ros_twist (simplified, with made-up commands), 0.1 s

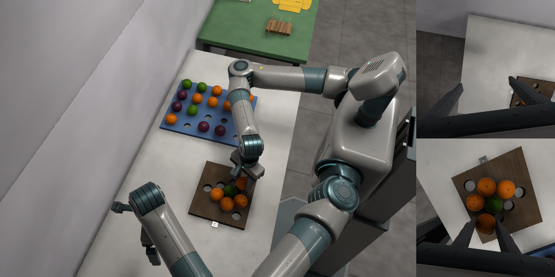R 351 119 876, 0 -1 -100, 91 -41 0, 52. L 502 505 1073, 0 0 -100, 41 -91 0, 128. Camera 244 782 2079, 21 -54 -81, -92 -40 2

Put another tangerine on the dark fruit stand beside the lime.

right_twist: {linear: {x: 0.000, y: 0.000, z: 0.000}, angular: {x: 0.00, y: 0.00, z: 0.00}}
right_gripper: {position: 0.050}
left_twist: {linear: {x: 0.000, y: 0.000, z: 0.000}, angular: {x: 0.00, y: 0.00, z: 0.00}}
left_gripper: {position: 0.128}
